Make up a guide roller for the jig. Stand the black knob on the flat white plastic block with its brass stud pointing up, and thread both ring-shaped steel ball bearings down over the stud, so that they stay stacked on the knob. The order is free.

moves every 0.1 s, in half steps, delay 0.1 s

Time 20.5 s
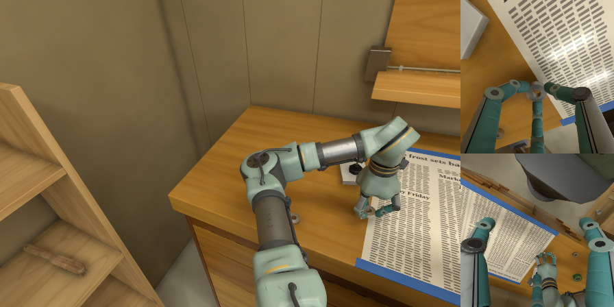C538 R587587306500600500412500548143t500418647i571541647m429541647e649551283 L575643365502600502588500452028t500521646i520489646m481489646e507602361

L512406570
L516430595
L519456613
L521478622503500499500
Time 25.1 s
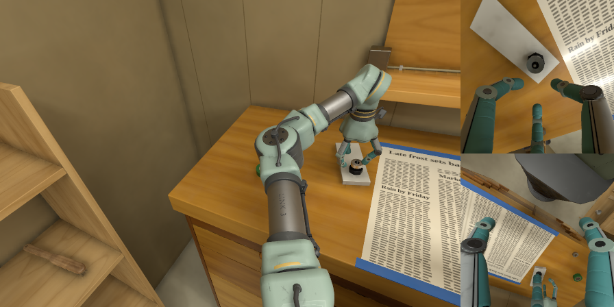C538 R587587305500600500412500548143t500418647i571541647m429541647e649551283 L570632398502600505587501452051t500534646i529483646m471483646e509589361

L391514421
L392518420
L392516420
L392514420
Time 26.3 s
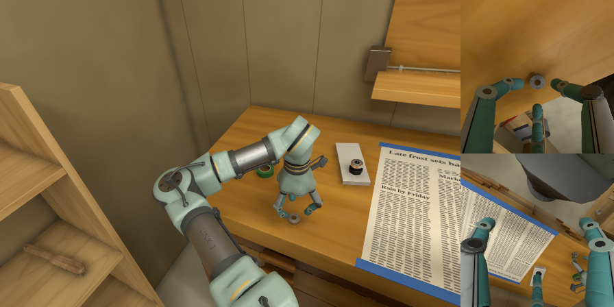C538 R587587306500600500412500548143t500418647i571541647m429541647e649551283 L526644368501600503588501452052t500534646i529483646m471483646e461599346

hold
hold
hold
L499508497i498500500m501501500
L501518498t500495499i492504498m507504498
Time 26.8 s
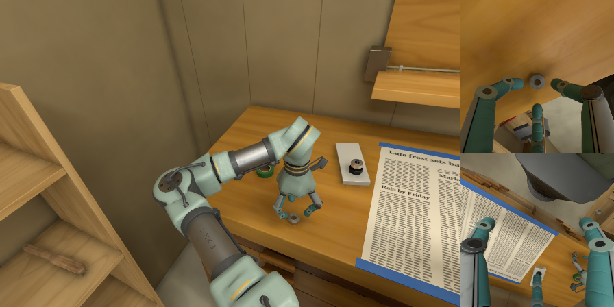C538 R587587306500600500412500548143t500418647i571541647m429541647e649551283 L526644368501600503587501452051t500534646i529483646m471483646e460600346

L501532498t500499500i498501500m501501500
L502538497t500494499i492505498m508504498
L502538497t500500501i502499501m498499501
L502530497t500497500i496502499m505502499
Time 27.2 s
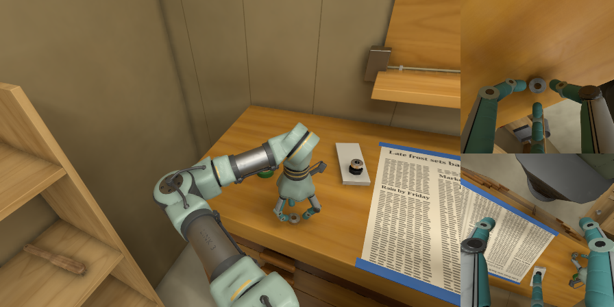C538 R587587306500600500412500548143t500418647i571541647m429541647e649551283 L526651368500600502587501452040t500529645i523487645m476486645e460602346

L501520498t500502501i504498501m496498501
L499512497t500498501i498501501m501501501
L499506497t500497500m502501501
L500502496t500495500m503502501
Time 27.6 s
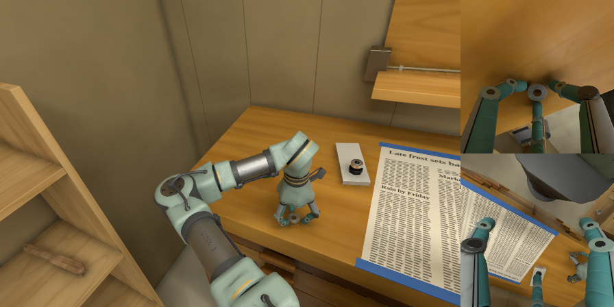C538 R587587306500600500412500548143t500418647i571541647m429541647e649551283 L526654368500600503587501452041t500529647i524486646m475486646e460604345

Lt500495500i496502500m504502500
Lt500496500i496502500m504502500
Lt500496500i496502500m504502500
Lt500501500i500501500m504502500
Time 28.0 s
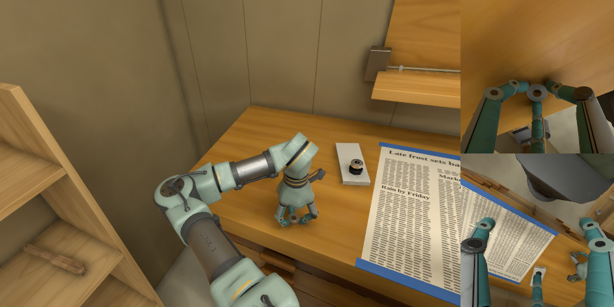C538 R587587305500600500412500548143t500418647i571541647m429541647e649551283 L526654368500600502587501452032t500524647i520488647m479488647e460604345

Lt500497499i496503498m503502499
Lt500491496i489507494m510506495
L501490498t500485494i482510491m516510492
L501474498t500485493i481511490m518510490
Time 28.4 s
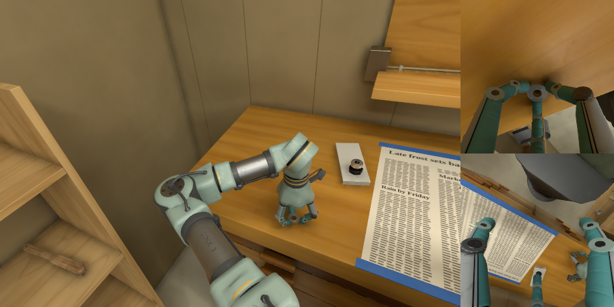C538 R587587306500600500412500548143t500418647i571541647m429541647e649551283 L526654368500600502587501452029t500523646i519489646m481489646e460604345

L504446500m517510491
L509420501t500486494
L522402511
L541394522
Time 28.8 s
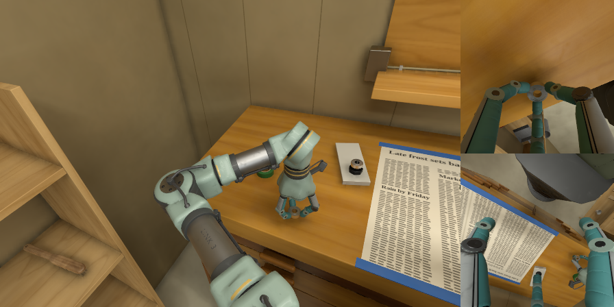C538 R587587306500600500412500548143t500418647i571541647m429541647e649551283 L528643369501600503588501452028t500522646i519489646m481489646e462599347

L564406540
L586430555501500498500
L600456566e610478546
L607478570503500499500
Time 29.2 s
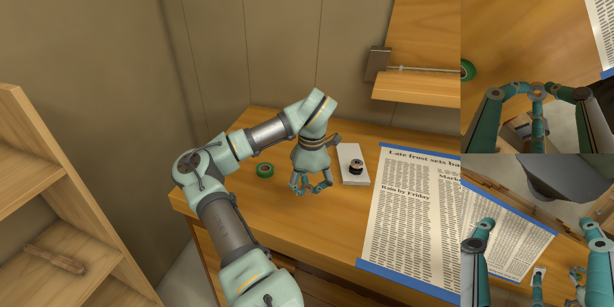C538 R587587306500600500412500548143t500418647i571541647m429541647e649551283 L543630380501600502588500452028t500522646i519489646m481489646e476591354

L611490572
L611494572
L611496572
L611498572
